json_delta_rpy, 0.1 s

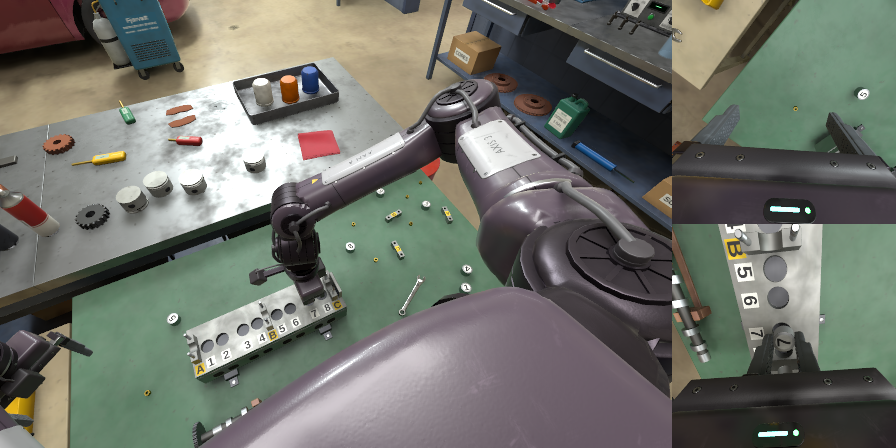R 388 -159 118, 0 0 -100, 98 -18 0, 26. L 479 305 182, 0 0 -100, 50 -87 0, 110. Base. Head -36 54. Camera 115 -43 790, 47 -35 -81, -59 -81 0

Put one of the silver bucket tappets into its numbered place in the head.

{"right": {"position": {"x": -0.5, "y": -0.3, "z": -4.7}, "grip": 0.00}}
